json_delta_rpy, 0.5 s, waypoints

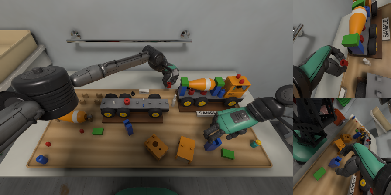R 321 -256 847, -1 -1 -100, -8 100 -1, 54, tips 15 12 124, 24 81 125, 6 81 126, -10 40 66, -21 39 59. L 609 -110 831, 0 1 -100, -62 78 1, 20, tips 15 -31 123, 24 -66 125, 6 -65 124, -10 -42 57, -22 -41 52. Base. Head 0 43. Camera 136 0 1291, 64 0 -77, 0 -100 0

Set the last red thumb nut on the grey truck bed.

{"right": {"position": {"x": -0.1, "y": 0.0, "z": 0.1}, "thumb": {"thumb_x": 0.1, "thumb_y": -0.3, "thumb_z": 0.0}, "index": {"index_x": 0.0, "index_y": -0.1, "index_z": 0.0}, "middle": {"middle_x": 0.0, "middle_y": 0.1, "middle_z": 0.0}, "ring": {"ring_x": 0.0, "ring_y": -0.1, "ring_z": -0.4}, "little": {"little_x": 0.3, "little_y": 0.0, "little_z": 0.1}}, "left": {"position": {"x": -31.9, "y": 71.8, "z": 37.8}, "rotation": {"roll": 0.2, "pitch": 0.6, "yaw": 38.8}, "grip": 0.05, "thumb": {"thumb_x": 0.9, "thumb_y": -9.3, "thumb_z": -2.3}, "index": {"index_x": -1.0, "index_y": 6.7, "index_z": -1.7}, "middle": {"middle_x": -0.1, "middle_y": 4.6, "middle_z": -2.0}, "ring": {"ring_x": -0.4, "ring_y": -0.3, "ring_z": -0.3}, "little": {"little_x": 0.0, "little_y": -1.0, "little_z": -1.0}}, "base": {"forward": 0.0, "left": 0.1, "turn_left": 0.0}, "head": {"pan": 0.1, "tilt": 0.0}}
